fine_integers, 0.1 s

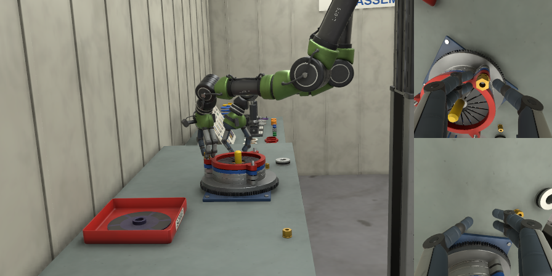R 487 -241 81, -8 -3 -100, -95 -29 8, 34, tips 0 -26 146, 12 25 146, -12 25 146. L 578 -1 129, -4 7 -100, 52 -85 -8, 34, tips 0 26 145, 12 -25 147, -12 -25 146. Base. Camera 336 1608 519, 14 -97 -20, -99 -13 -6
48674,-24122,8095,24716,-18249,-709,3371,0,-2619,14557,1152,2460,14629,-1151,2464,14618,57761,-129,12940,-29524,-8335,321,3387,0,2562,14509,1152,-2539,14653,-1152,-2531,14643,0,0,0

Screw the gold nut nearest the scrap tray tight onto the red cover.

48717,-24146,8071,24713,-18246,-710,3365,0,-2587,14505,1151,2421,14633,-1152,2440,14622,57756,-236,12934,-29247,-9420,274,3403,0,2501,14509,1151,-2565,14684,-1151,-2520,14649,1,1,0
